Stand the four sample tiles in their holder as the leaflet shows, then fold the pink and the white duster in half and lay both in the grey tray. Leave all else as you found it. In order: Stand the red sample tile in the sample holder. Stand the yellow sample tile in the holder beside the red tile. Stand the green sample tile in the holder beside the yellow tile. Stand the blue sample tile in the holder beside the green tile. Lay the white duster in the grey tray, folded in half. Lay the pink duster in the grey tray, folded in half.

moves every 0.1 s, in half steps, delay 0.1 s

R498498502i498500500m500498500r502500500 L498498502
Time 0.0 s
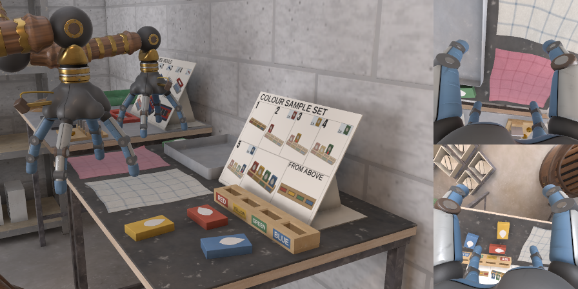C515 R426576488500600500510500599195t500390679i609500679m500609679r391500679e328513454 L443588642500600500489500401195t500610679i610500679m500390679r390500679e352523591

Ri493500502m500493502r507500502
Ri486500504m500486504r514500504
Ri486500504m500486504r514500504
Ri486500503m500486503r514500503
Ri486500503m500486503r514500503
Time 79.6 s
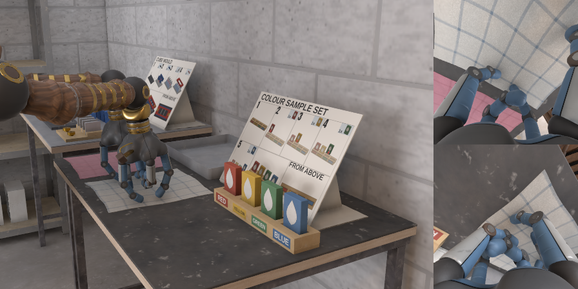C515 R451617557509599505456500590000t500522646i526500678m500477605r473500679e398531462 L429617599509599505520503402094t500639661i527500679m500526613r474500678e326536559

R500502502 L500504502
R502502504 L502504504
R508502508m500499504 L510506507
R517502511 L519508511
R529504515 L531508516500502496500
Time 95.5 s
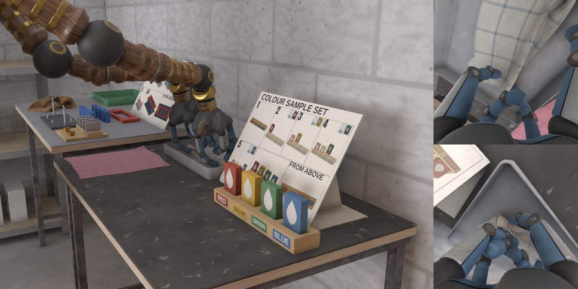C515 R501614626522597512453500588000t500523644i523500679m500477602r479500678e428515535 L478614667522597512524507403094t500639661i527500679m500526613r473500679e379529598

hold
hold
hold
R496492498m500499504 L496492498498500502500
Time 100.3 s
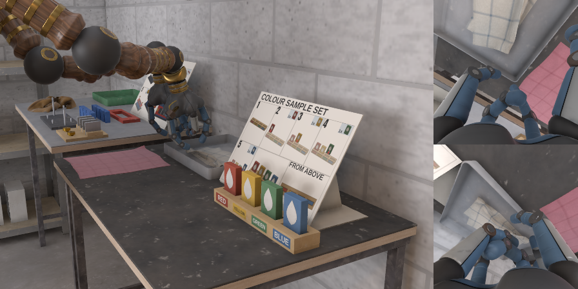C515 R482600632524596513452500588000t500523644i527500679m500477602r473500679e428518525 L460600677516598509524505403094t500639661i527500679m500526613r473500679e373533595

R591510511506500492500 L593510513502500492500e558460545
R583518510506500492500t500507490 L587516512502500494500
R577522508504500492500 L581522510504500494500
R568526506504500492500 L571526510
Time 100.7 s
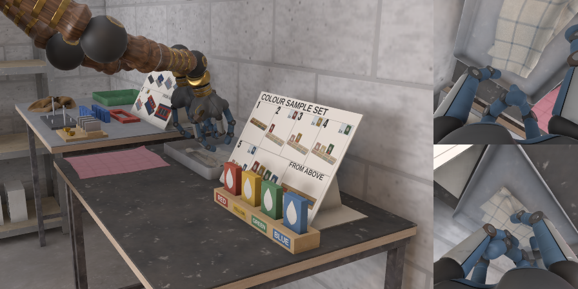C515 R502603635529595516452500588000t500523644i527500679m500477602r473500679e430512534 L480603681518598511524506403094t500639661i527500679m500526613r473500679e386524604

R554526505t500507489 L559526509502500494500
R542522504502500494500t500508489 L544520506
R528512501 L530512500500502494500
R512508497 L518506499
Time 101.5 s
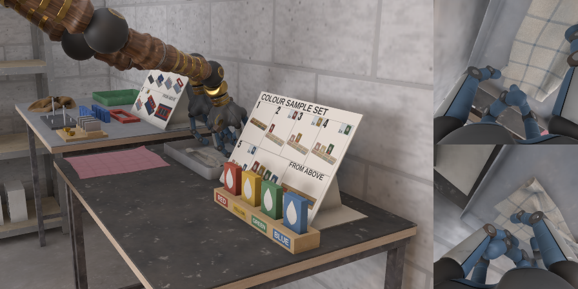C515 R516609636532593518453500588000t500523644i527500679m500477602r473500679e428508549 L494610683521597512524506403094t500639661i527500679m500526613r473500679e394517617

hold
Rt500507489
Rt500508489
hold
R496496494
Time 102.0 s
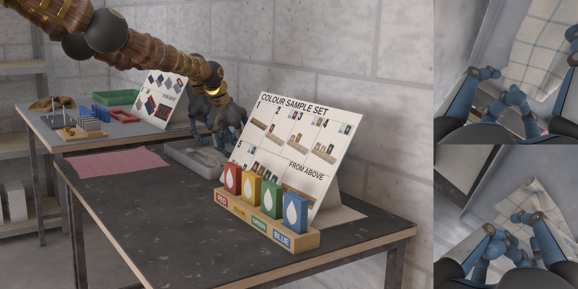C515 R516609637533593518453500588000t500523645i527500679m500476601r473500679e428508549 L494610683522597512524506403094t500639661i527500679m500526613r473500679e394518617

hold
Rt500507490
Rt500507490
L498498498
R496500498 L498500498
R498504500500500498500t500507489 L496504498
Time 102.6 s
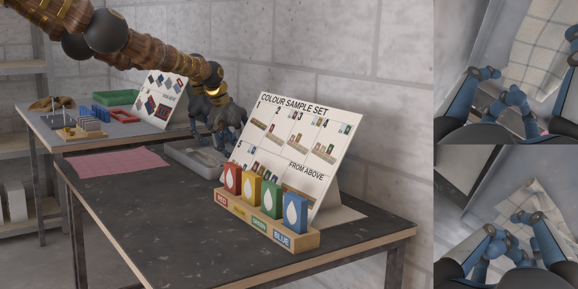C515 R516609636533593518453500588000t500523644i527500679m500477602r473500679e428508549 L494610683522597512524506403094t500639661i527500679m500526613r473500679e394518617

R500510500t500508489 L496510500
R500516500502500498500 L496516502
R500514500 L496516502
R496510498500500498500 L496512498
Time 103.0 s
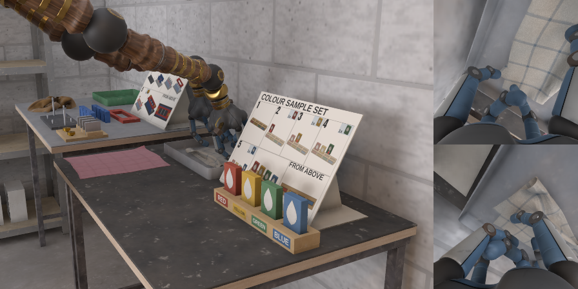C515 R517612637534592518453500588000t500523645i527500679m500477602r473500679e427508552 L494612683522597512524506403094t500639661i527500679m500526613r473500679e393518618

R496502496t500507490 L496506498
Rt500507490
R496496496
hold
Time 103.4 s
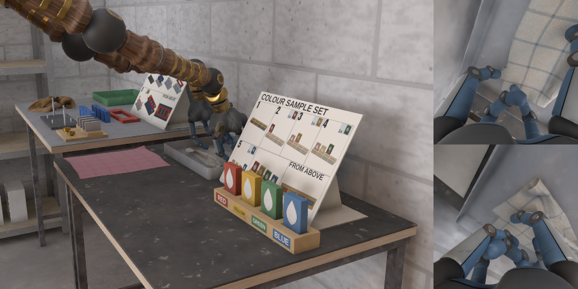C515 R517614637534592518453500588000t500523644i527500679m500477602r473500679e426508554 L494615683522597512524506403094t500639661i527500679m500526613r473500679e393518619

Rt500507489
Rt500508489
R494496496
R494498496 L498500498
R494500494t500508488 L498502498
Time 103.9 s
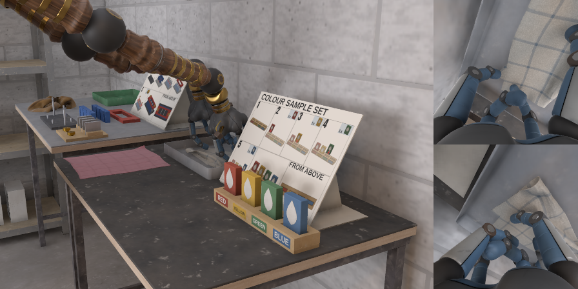C515 R517614637534592518453500588000t500523645i527500679m500477601r473500679e426508554 L494614683522597512524506403094t500639661i527500679m500526613r473500679e393518619

R492500494t500507490 L498502498
R490500493t500507490 L502504498
R487500489500498502500 L508502500
R485500483498500504500 L512500499
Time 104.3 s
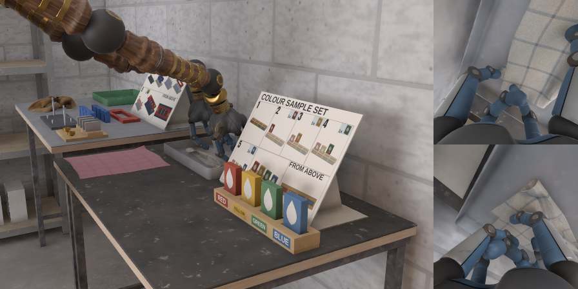C515 R517614637534592518453500588000t500523644i525500678m500477602r473500679e426508553 L494615683522597512524506403094t500639661i527500679m500526613r475500678e393518620

R483498483496500506500t500507489 L514500497
R481498485 L514500497
R487498489498500502500t500508489 L510500497500498498500
R492498492
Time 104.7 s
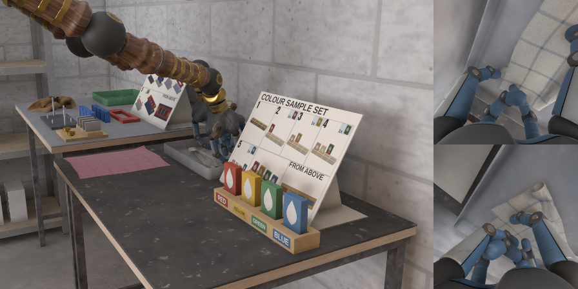C515 R514615634531594517452500588000t500523644i525500678m500476601r473500679e427510549 L498615682521597512524506403094t500639661i527500679m500526613r475499677e396516624

R494498496500500502500 L498500498
Rt500507490
hold
hold
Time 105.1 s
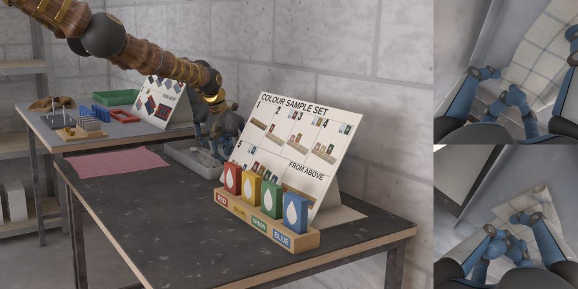C515 R513615633530594516452500588000t500523644i524500678m500477602r473500679e427510548 L499615682522597512525506403094t500639661i527500679m500526613r475499678e396515625

R494498496 L494500496
R490498497t500507489 L488500495
R486498493e504498502 L480502493
R482500491500500502500t500508489e504498498 L474502491
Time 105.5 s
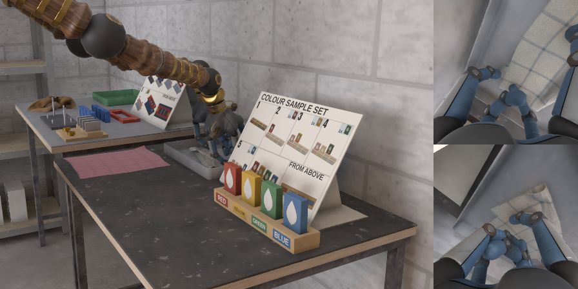C515 R512615633530594516452500588000t500523644i524500678m500476601r473500679e427511547 L497615682522597512524506403094t500639661i527500679m500526613r476500677e395516623

R482498491 L471502489
R482498493498500502500 L471502489
R486496493t500507490 L478496491e495504486
R492490498 L486490497e502496492
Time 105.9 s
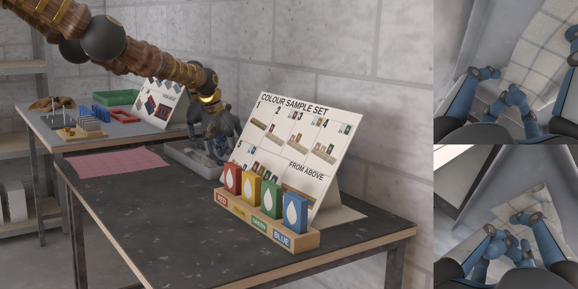C515 R509615631529594516452500588000t500523644i524500678m500477602r473500679e428512543 L492615680522597512524506403094t500639661i527500679m500526613r477500677e392520617

R500482500502500500500 L498484500
R510476503504502498500 L508480502500496500500
R522480507506506494500t500507489 L518482505500492498500
R533488512507508490500 L528488509500490496500
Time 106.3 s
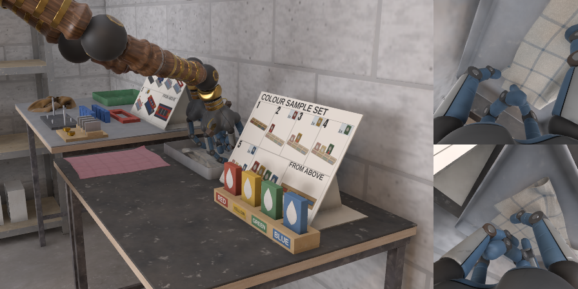C515 R511611632530594517453499588000t500523644i527500679m500477601r473500679e429511541 L493612680522597512526506404094t500639661i527500679m500526613r473500679e392519615

R537494516509508489500t500508489 L533494512500490496500
R535496516509506489500 L533496512500490496500
R525496511508504492500 L522496509498492496500
R514494505506504494500t500507490 L512496503498494496500
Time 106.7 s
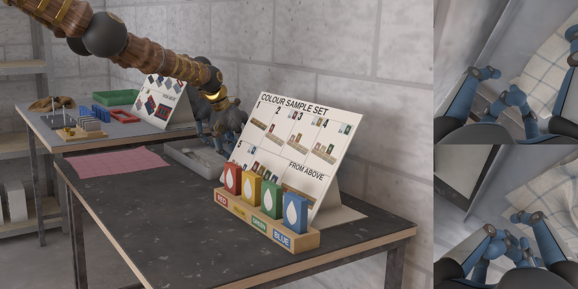C515 R519611636538590521458497591000t500523644i527500679m500477602r473500679e428510546 L501612683523596514534505406094t500639661i527500679m500526613r473500679e396514622

R506494500
hold
hold
Rt500507489
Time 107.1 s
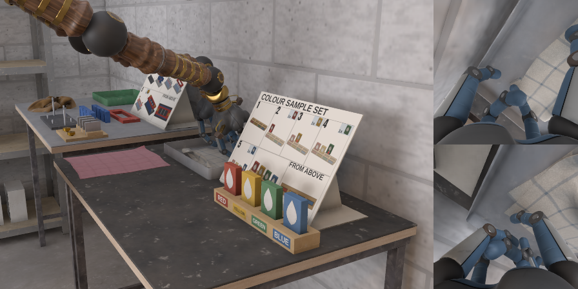C515 R521610636540589522459496591000t500523644i527500679m500477602r473500679e428509547 L502612683524596513536504407094t500639661i527500679m500526613r473500679e397513624

hold
R496500498t500508489 L496500500
R496502498 L496504498
R496508498 L496508498
R496512496t500507490 L496512496
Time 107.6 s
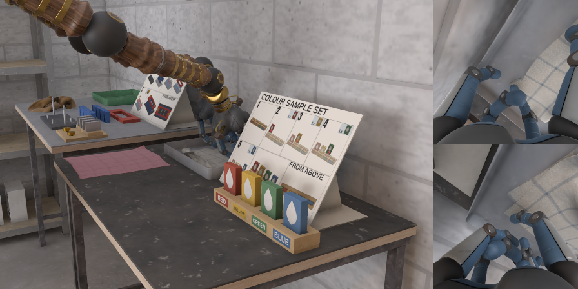C515 R521611636540589522459496591000t500523644i527500679m500477602r473500679e427509548 L502612683524596513536504407094t500639661i527500679m500526613r473500679e397513624

R494512498 L496512496
R496508496 L496510498
R496504496 L494504502
Rt500507489 L492502506
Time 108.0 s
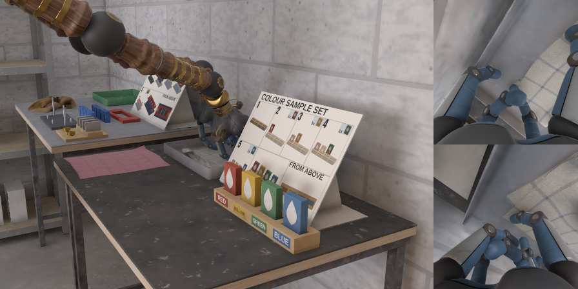C515 R521614636539589522459496591000t500523644i526500678m500477602r473500679e426509551 L502615683524596513536504407094t500639661i527500679m500526613r475500678e397514626

L491502511
L489500515
Rt500508489 L489500517
L489500517
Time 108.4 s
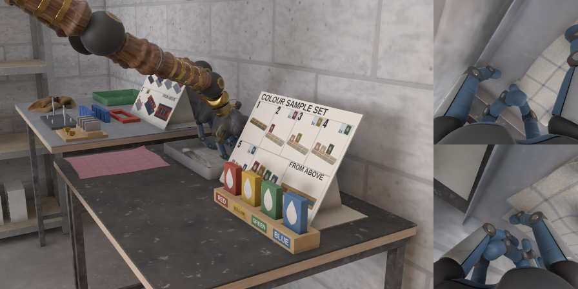C515 R521614636539589522459496591000t500523644i524500678m500476601r473500679e426509552 L501615685524596513536504407094t500639661i527500679m500526613r476501677e397514627

Rt500507489 L489500511
Rt500507490 L490500507
hold
Rt500507489
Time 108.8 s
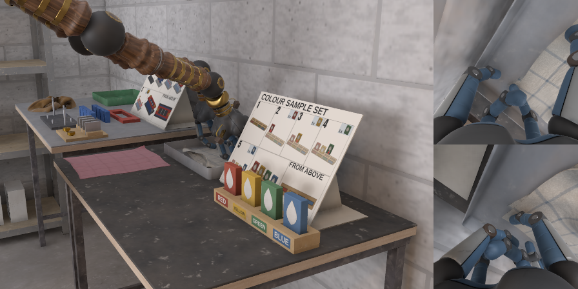C515 R521614636539589522459496591000t500523643i524500678m500477602r473500679e426509552 L500615687524596513536504407094t500639661i527500679m500526613r476501677e396515627

Rt500507489
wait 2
L494500502
L492500504
R494498492t500507489 L490500509
R493498490 L489500513
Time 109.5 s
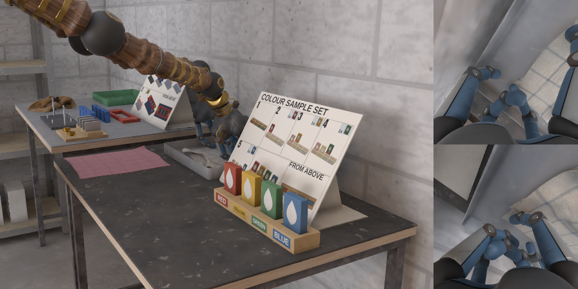C515 R521614636539589522459496591000t500523642i524500678m500477601r473500679e426509552 L499615688524596513536504407094t500639661i527500679m500526613r476501677e396515627

R493498490 L487500515
R494498492498500498500t500507489 L487500513
R494494492 L488496507
R492486494t500507490 L490488503
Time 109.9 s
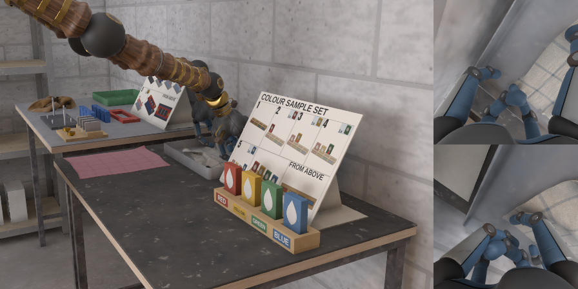C515 R521614635540589521459496591000t500523642i524501678m500476601r473500679e426510550 L498615691524596513536504407094t500639661i527500679m500526613r476501677e396515628

R490476495 L490478497
R484466497502500500500t500508490 L487468491e503494480
R474462495 L479462487e500496468
R468464494t500507489 L475462481
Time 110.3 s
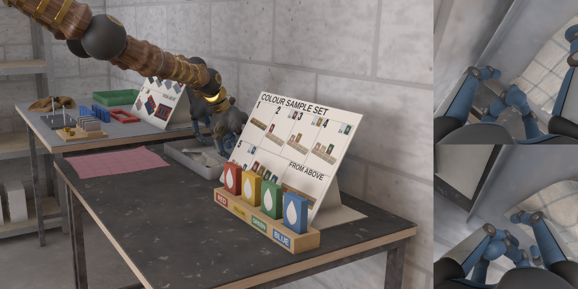C515 R519610635540589521459497591000t500523643i527500679m500477601r473500679e428512543 L496612691525596513535504407094t500639661i527500679m500526613r473500679e395516623

R474472495t500507490e509498480 L477474485
R482482497 L486484491
R490490499t500507489 L494492496
Rt500507489
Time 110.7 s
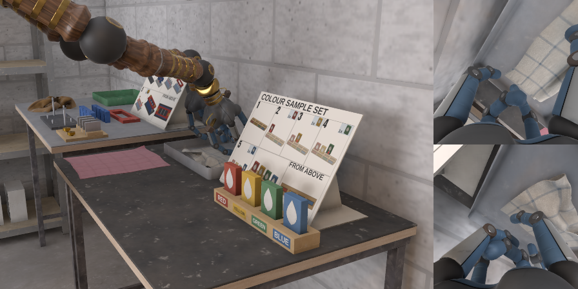C515 R514604634541589522459496591000t500524643i527500679m500477601r473500679e430513535 L492606688525596513535504407094t500639661i527500679m500526613r473500679e393518615

hold
Rt500507490m500500506
hold
hold
R498498500t500507489 L496498498
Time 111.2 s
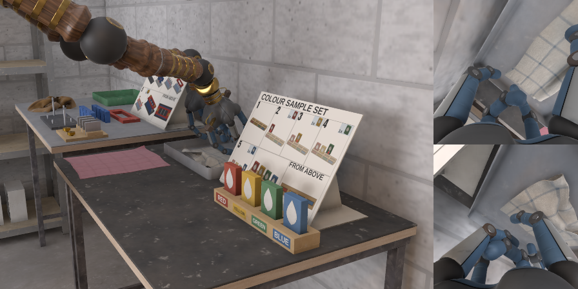C515 R514604634540589522459496591000t500523643i527500679m500477601r473500679e430513534 L492605688524596513536504407094t500639661i527500679m500526613r473500679e393518615

hold
R498498500
Rt500507489
hold
Rt500507490
R494498498498500500500t500507491m500500506 L494496496500502500500
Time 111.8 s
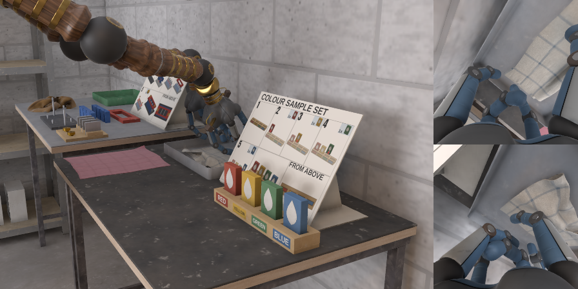C515 R514604634540589522459496591000t500524642i527500679m500476600r473500679e430513535 L492606688524596513536504407094t500639661i527500679m500526613r473500679e393518615

R488496499498500502500 L488494493
R476490499496498506500 L475492487502504502500
R460486500493496510500t500507490 L459486480502506504500
R444484501491494513500 L442482471500508504500
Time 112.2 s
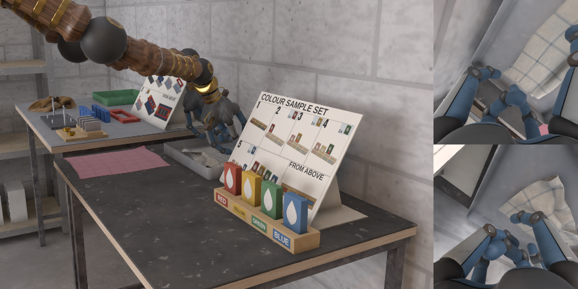C515 R511604634538590520459497591000t500524643i527500679m500477601r473500679e430513534 L490605686524596513534504406094t500639661i527500679m500526613r473500679e391519612

R430482500489492517500 L428480464500510504500
R418484498487494519500 L414484464500510506500e453532448
R412486501489494517500t500507489 L406486471500508506500
R404492499491496514500t500507489e496506496 L403492477498506506500
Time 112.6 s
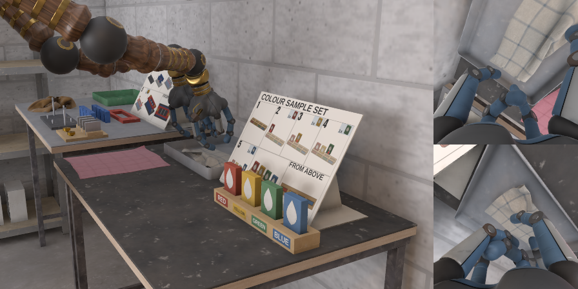C515 R497600634527595515455499589000t500524643i527500679m500477601r473500679e430513533 L475601679523597512527506404094t500639661i527500679m500526613r473500679e381527600

R400498497493498510500t500507490e493512490 L399498485496504508500
R398500497494500508500m500500506 L398502493496502508500
R396504495494502508500 L398504497496502508500
R396504495494502508500t500507490 L396504497496502508500
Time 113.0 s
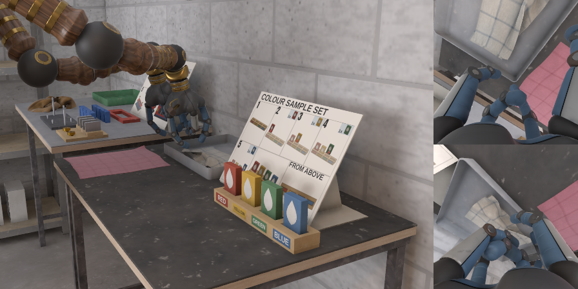C515 R475600634520598510453500588000t500524643i527500679m500477601r473500679e428516529 L453600676520597511523506403094t500639661i527500679m500526613r473500679e367536592

R394506495496500508500 L396506497494500508500e453526488
R396504495496500508500e482524493 L396506497494500508500e455522490
R396504495496502506500e482522497 L398506495497500510500e453522490
R398508495496502506500e478524499 L400508493496500508500
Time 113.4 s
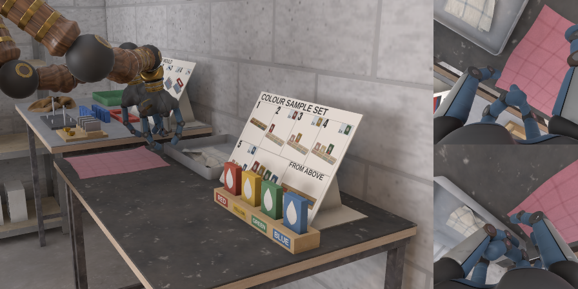C515 R453600633515599508454500589000t500524643i527500679m500477601r473500679e424523525 L431600675516598508521505402094t500639661i527500679m500526613r473500679e354543589

R403512491496502506500e476526497 L405512491496500508500
R413516486496500506500 L411518489496500506500
R423524482 L421524482496500506500
R433528479 L431530478
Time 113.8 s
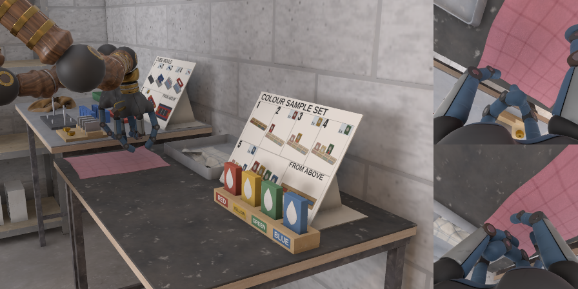C515 R432603631511599505455500589000t500524643i527500679m500477600r473500679e418529524 L411603674512599506521504402094t500639661i527500679m500526613r473500679e342547585

R441532475t500507490 L441534475
R451532477 L449532475
R461526480 L459526480
R471518485 L471520485
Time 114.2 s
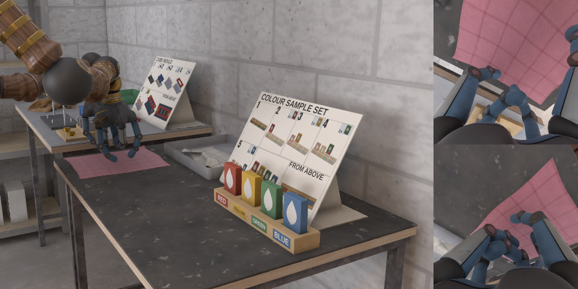C515 R419610627510599505455500589000t500524643i527500679m500477601r473500679e412535519 L397610669510599506521503402094t500639661i527500679m500526613r473500679e334546577

R482512491 L480514491
R488506495 L488506495
L496502496
hold
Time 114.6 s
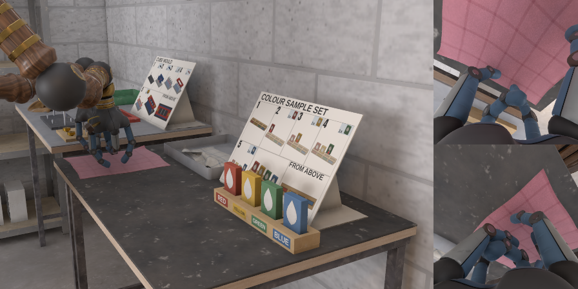C515 R414613624510599505454500589000t500524643i527500679m500477600r473500679e409538517 L393613667510599505521503402094t500639661i527500679m500526613r473500679e332544574

hold
hold
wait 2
R500500500
hold
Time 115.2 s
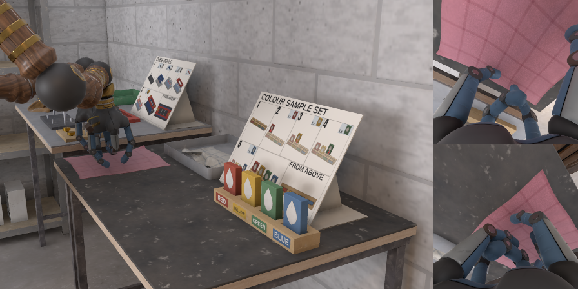C515 R414613624510599505454500589000t500524643i527500679m500477600r473500679e409538517 L393613667509599505521503402094t500639661i527500679m500526613r473500679e332544574

L500500500
hold
hold
R498504500 L498502500
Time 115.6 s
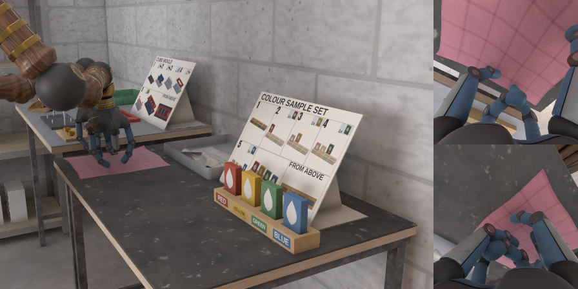C515 R415613624510599505454500589000t500524643i527500679m500477600r473500679e409538517 L393613667509599505521503402094t500639661i527500679m500526613r473500679e332544574

R498510498500502500500 L498508500e494506506
R498514498e502500502 L498514500
R498516500 L498516498
R500512500 L498512500
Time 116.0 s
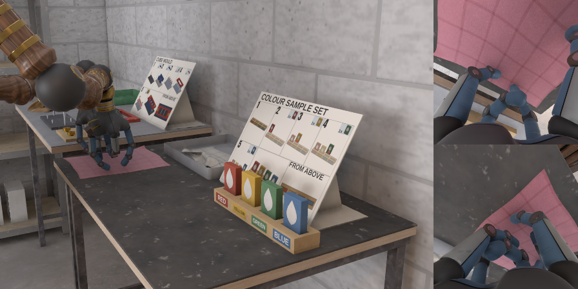C515 R415616624510599505455500589000t500524643i527500679m500477600r473500679e409538517 L393616667509599505521503402094t500639661i527500679m500526613r473500679e331545574

R498508498 L498508500
hold
Rt500507490
L500504500500502498500
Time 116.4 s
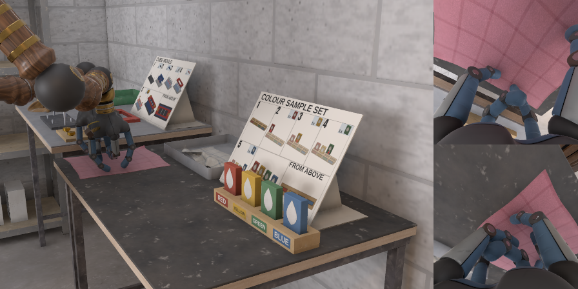C515 R414617624510599505455500589000t500524643i526500678m500477600r473500679e409538517 L393617667509599505521503402094t500639661i527500679m500526613r474500678e331545574

hold
hold
R502504502
R504504502 L502504502
R510504505 L508504506
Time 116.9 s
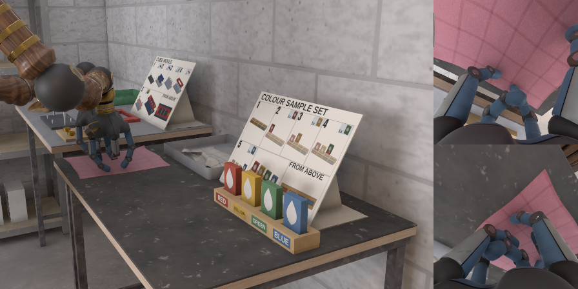C515 R414617624510599505455500589000t500524643i526500678m500477601r473500679e409538518 L393617667510599505520503402094t500639661i527500679m500526613r474500678e331545575

R520506509 L516504509
R531506514 L529506515
R539508520i497500500 L537506520
R543508522i495500500 L541508522
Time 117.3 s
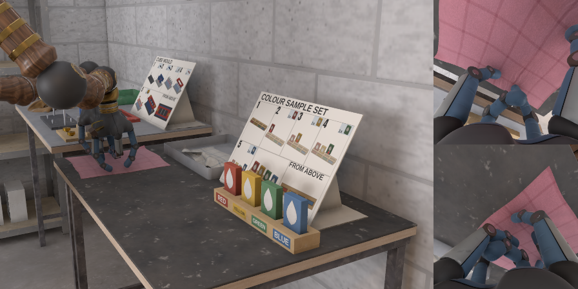C515 R417617626509600504455500589000t500524644i530500679m500477600r473500679e410537520 L396616668509599505520503402094t500639661i527500679m500526613r470502679e333546577

R543508522i493500500 L541508522e514512535
R543508520i494501500 L539508522r506498499e512512533
R539508518t500506490i493500499 L537508520500500496500r506498499e514508529
R531508514500500500500i492500498 L531506516500500498500r505498499
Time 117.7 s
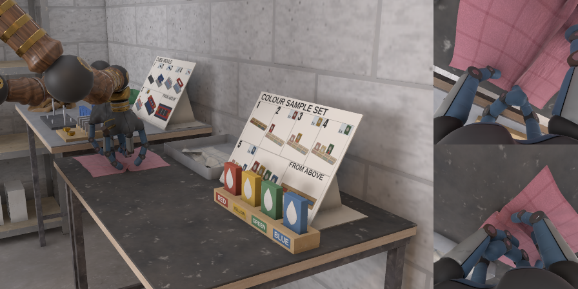C515 R425617630508600504455500589000t500524643i529500680m500477601r473500679e413534525 L404616672508600505520503402094t500639661i528500679m500526613r468502680e337548585

R521506511498500504500t500507490i492499497 L521504511498500502500
R508500504496500506500t500507489i495499497 L506502504496500506500
R494496496497500510500t500507490i500499498 L494498498494500508500
R488496495496500508500t500507490i504499501 L488496495496500506500r501499500
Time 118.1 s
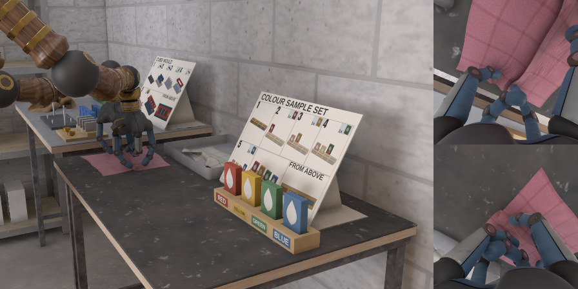C515 R430617632504600502455500589000t500524643i521500677m500477600r473500679e415531529 L408617674504600502521502402094t500639661i527500679m500526613r472501679e342549590

R488498493i506500502 L486498495498500504500
R490500495m500500506 L490500495
R494502496500500500500
Rt500506490i501500501 L498502498
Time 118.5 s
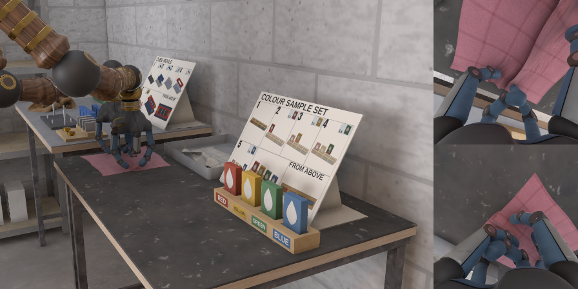C515 R428617631500600500455500589000t500524642i526500678m500477600r473500679e415532529 L406617673500600500520500402094t500639661i528500679m500526613r473500679e342549591

hold
hold
Rt500507490
hold
Rt500507491 Li494500500r506500500
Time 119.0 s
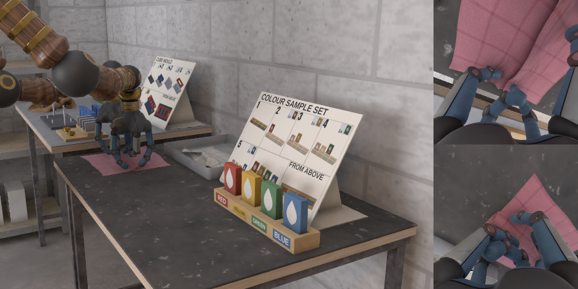C515 R428617631500600500455500589000t500524642i527500679m500477599r472500679e415532529 L406617673500600500520500402094t500639661i527500679m500526613r473500679e342549591

hold
hold
Rt500506490 L500500500i494500500r506500500
Li494500500r506500500
